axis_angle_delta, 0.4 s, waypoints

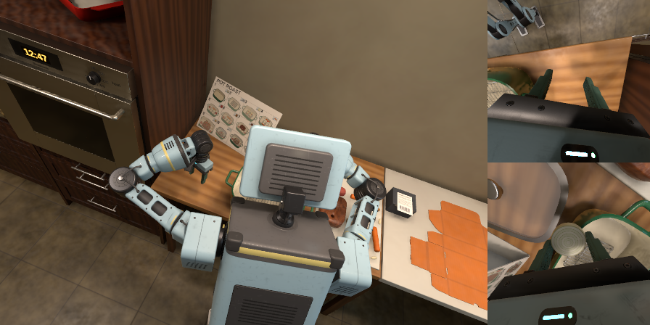R 522 -122 1007, 0 -1 -100, -89 -45 0, 62. L 380 328 1031, -6 4 -100, 56 83 0, 60. Base. Camera -362 202 2081, 63 -5 -77, 11 -98 15

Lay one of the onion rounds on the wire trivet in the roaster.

right position: -6.0 14.3 -1.5; rotation: 0.10 -0.01 1.00 4.6; gripper: 6.0
left position: 0.0 0.0 0.0
base: 0.0 0.0 0.0
